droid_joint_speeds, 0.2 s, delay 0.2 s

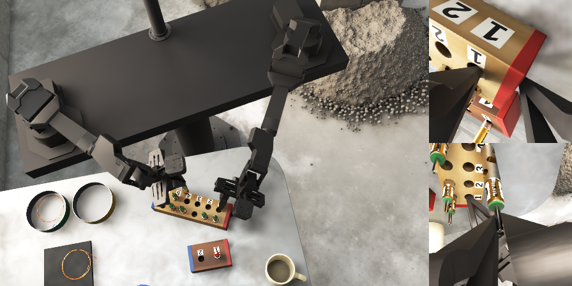R joints 34 23 71 27 63 -52, 467 -90 174, 10 56 -82, -98 19 1, 4. L joints 38 52 45 23 51 -1, 559 0 50, 24 -57 -78, 55 75 -38, 35. Camera 846 -31 1275, -38 5 -92, 33 94 -8

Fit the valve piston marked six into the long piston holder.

[-0.08, -0.51, 0.71, -0.03, -0.33, -0.28, 1.00, 0.00, 0.00, 0.00, 0.00, 0.00, 0.00, 0.62]
